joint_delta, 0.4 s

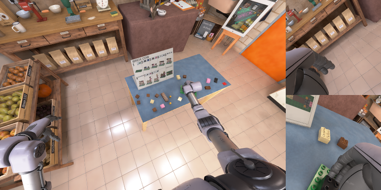R joints 19 30 53 12 -43 30, 524 -609 29, 1 1 -100, 79 -62 1, 25, tips 15 25 124, 22 66 125, 5 66 125, -12 43 56, -28 40 51. L joints 11 36 130 32 -97 22, 471 364 307, 0 0 -100, -100 0 0, 96, tips 15 12 123, 26 -105 124, 5 -106 125, -16 -106 122, -40 -102 103. Torso joints 528. Base. Head -23 62. Camera 219 -25 843, 43 -18 -88, -39 -92 0

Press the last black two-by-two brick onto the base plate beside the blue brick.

R500496492497507501485t503533488i499483495m500486494r500500500l500500500 L499504501503501502500 B500500500 E501500
